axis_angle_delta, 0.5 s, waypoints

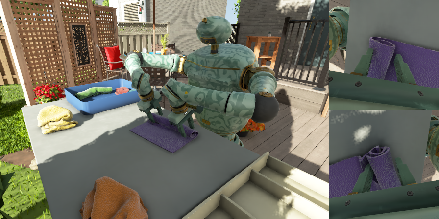R 475 -64 833, -40 -1 -92, -91 -11 40, 47. L 455 130 836, -39 1 -92, 92 7 -39, 44. Base. Camera 975 620 1232, -58 -72 -39, -78 62 1

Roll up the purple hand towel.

right position: 1.4 0.0 3.4; rotation: 0.02 -1.00 0.00 17.8; gripper: 5.6
left position: 1.4 0.1 3.2; rotation: 0.01 -1.00 0.00 17.5; gripper: 5.6
base: 0.0 0.0 0.0
